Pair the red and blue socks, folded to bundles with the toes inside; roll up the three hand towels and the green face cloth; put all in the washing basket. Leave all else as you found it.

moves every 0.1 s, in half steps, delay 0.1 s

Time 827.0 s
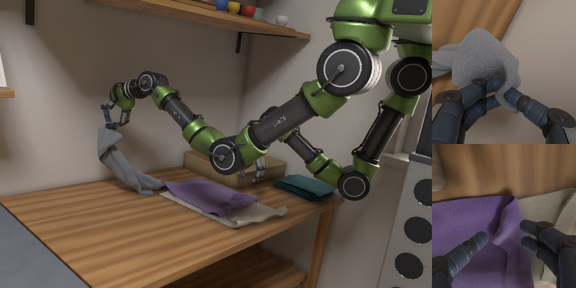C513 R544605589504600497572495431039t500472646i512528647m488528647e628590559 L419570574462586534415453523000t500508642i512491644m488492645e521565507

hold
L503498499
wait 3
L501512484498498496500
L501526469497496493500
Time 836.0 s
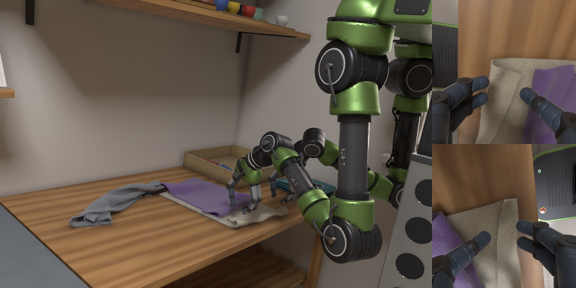C513 R570614566494600506566508425031t500475645i512523646m488523646e665591554 L534614534494600506423491563038t500528645i512473646m488473647e587589448

R512542484498500499500t500505499i500497500m500497500 L513544494499500502500
R510540488t500500501i500500501m500500501 L512540496
R505534492t500503500i500497500m500497500 L509534496
R503530495t500498501i500501500m500501500 L504528498
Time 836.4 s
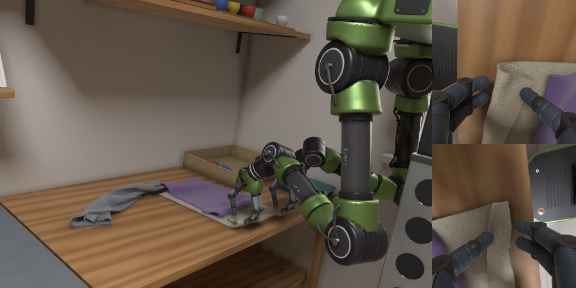C513 R572621563495600505566507425026t500478645i512522646m488522647e669591554 L536621533493600506423491563038t500528645i512473646m488473647e588588443

R501524498 L501526498
R503516499
L501508498
hold
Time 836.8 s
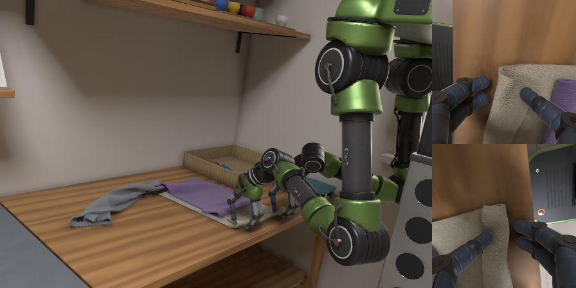C513 R572625563495600505566507425028t500477646i512522646m488522646e670590555 L537625533493600506423491563038t500528645i512473646m488473647e589587442

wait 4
L500500500
hold
hold
R500500500 L500500500
R500502500 L500502500
R500506500t500502499i500499500m500499500 L500504500t500498500i500501500m500502500
R500506500t500506498i500496499m500496499 Lt500492498i500505499m500506499
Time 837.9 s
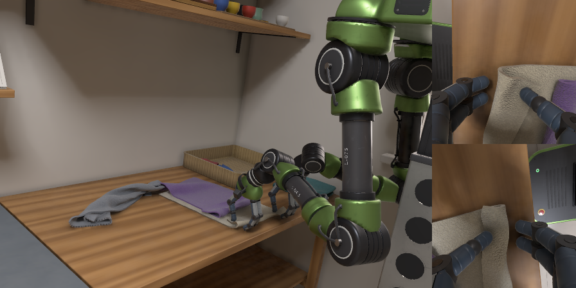C513 R572625563495600505566507425028t500477646i512522646m488522646e671590555 L536625533493600506423491563038t500528645i512473646m488473647e589587442

R500508500t500502500i500499500m500499500 Lt500497500i500501500m500502500
Rt500505499i500496499m500496499 L500502500t500492498i500506499m500506499
R501506498t500499501i500501501m500500501 Lt500501500i500499500m500501500
Rt500504499i500496499m500496499 L500504500t500495499i500504500m500505499
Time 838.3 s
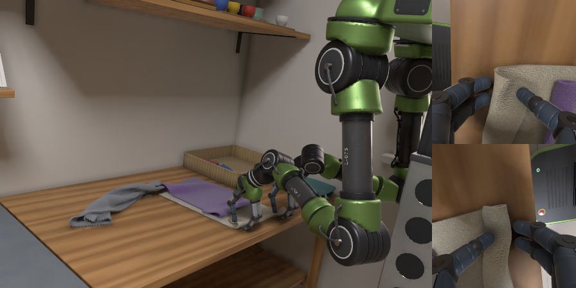C513 R572626563495600505566507425022t500481645i512520646m488520646e671590555 L536626533493600506423491563030t500524645i512476646m488477646e589587442

Rt500499501i500499501m500499501 L501504498t500491497i500507498m500508498
Rt500503499i500498499m500498499 L501506498t500489497i500509498m500509498
R503504499t500507498i500496499m500496499
Rt500508498i500495498m500494498 Lt500497500i500502500m500502500
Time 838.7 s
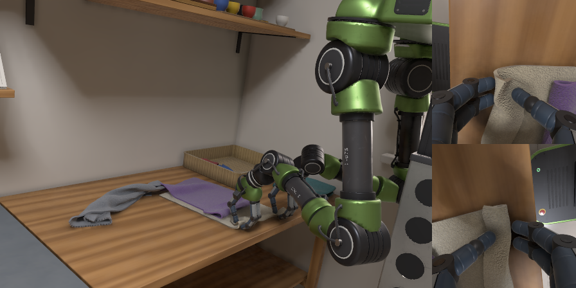C513 R572626563494600505566507425019t500481644i512518646m488518646e671590555 L536626533493600506423491563016t500516642i512483644m488484645e589587442

Rt500506499i500496499m500496499 Lt500501501i500499501
R503504499t500503500 L500504500t500502502m500499501
Rt500501500i500499500m500500501 Lt500503502i500498501m500498501
R501506498t500500501m500501501 Lt500503502i500498501m500498501
Rt500499501i500500501m500502501 Lt500504502
